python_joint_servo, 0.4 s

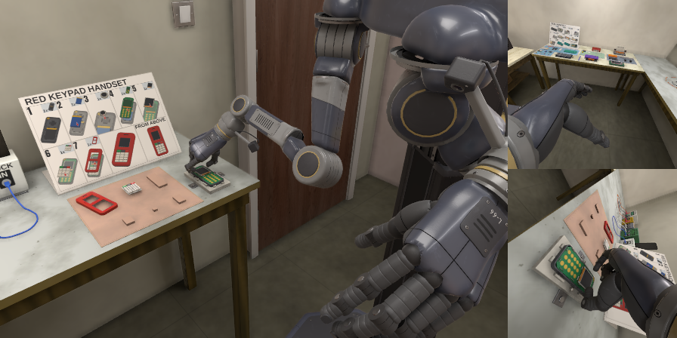R joints -57 32 108 109 10 -74 -105, 449 -321 852, 29 -39 -87, 82 57 2, 23, tips 17 20 107, 17 72 109, 6 44 64, -10 42 57, -22 41 52. L joints -32 -53 125 135 91 -82 47, 249 421 1136, 61 -33 -72, -52 -85 -5, 96, tips 15 12 123, 21 -106 124, 4 -106 125, -13 -107 122, -28 -104 102. Torso joints 612. Base. Camera 366 669 1401, -7 -87 -49, -100 9 -1
right.servo_j([-1.000, 0.561, 1.880, 1.910, 0.179, -1.295, -1.837])
right.gripper.move(0.023)
right.move_thumb(0.017, 0.020, 0.107)
right.move_index(0.017, 0.072, 0.109)
right.move_middle(0.006, 0.044, 0.064)
right.move_ring(-0.010, 0.042, 0.057)
right.move_little(-0.022, 0.041, 0.052)
left.servo_j([-0.554, -0.927, 2.181, 2.356, 1.594, -1.434, 0.828])
left.gripper.move(0.096)
left.move_thumb(0.015, 0.012, 0.123)
left.move_index(0.021, -0.106, 0.124)
left.move_middle(0.004, -0.106, 0.125)
left.move_ring(-0.013, -0.107, 0.122)
left.move_little(-0.028, -0.104, 0.102)
torso.move(0.612)
base.move(0.000, 0.000, 0.000)

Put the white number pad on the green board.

right.servo_j([-0.844, 0.663, 1.628, 1.784, 0.013, -1.230, -1.763])
right.gripper.move(0.024)
right.move_thumb(0.016, 0.020, 0.107)
right.move_index(0.016, 0.074, 0.107)
right.move_middle(0.006, 0.044, 0.073)
right.move_ring(-0.010, 0.041, 0.063)
right.move_little(-0.021, 0.038, 0.057)
left.servo_j([-0.555, -0.928, 2.182, 2.356, 1.594, -1.434, 0.828])
